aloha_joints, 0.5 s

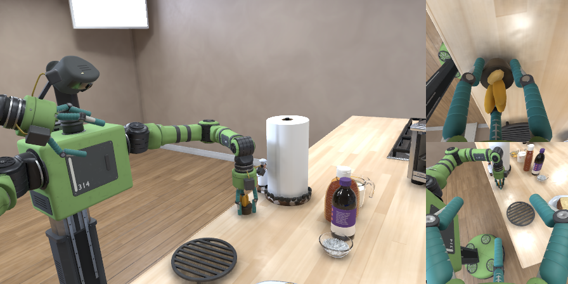R joints 75 42 -7 127 -65 89 -9, 323 -91 396, 21 88 -42, 93 -4 37, 102. L joints 72 71 -74 105 -95 91 143, 439 358 16, 0 0 -100, 94 33 0, 46. Torso joints 728. Camera 960 -456 545, -60 75 -28, 79 60 -7
[1.264, 1.238, -1.284, 1.839, -1.663, 1.592, 2.491, 0.45, 1.303, 0.727, -0.122, 2.215, -1.132, 1.550, -0.156, 1.00, 0.728]

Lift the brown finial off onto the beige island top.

[1.262, 1.238, -1.285, 1.838, -1.664, 1.588, 2.490, 0.68, 1.299, 0.727, -0.122, 2.217, -1.133, 1.549, -0.158, 1.00, 0.728]
